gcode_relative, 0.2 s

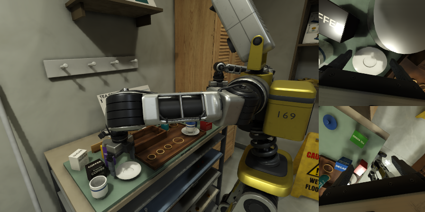R 289 -369 197, 0 -1 -100, -81 -58 0, 110. L 449 326 51, -1 0 -100, 12 -99 0, 110. Base. Camera -40 684 501, 58 -75 -31, -80 -60 -4

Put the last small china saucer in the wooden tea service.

T2 G91 G1 X-1.3 Y-0.5 Z-10.4
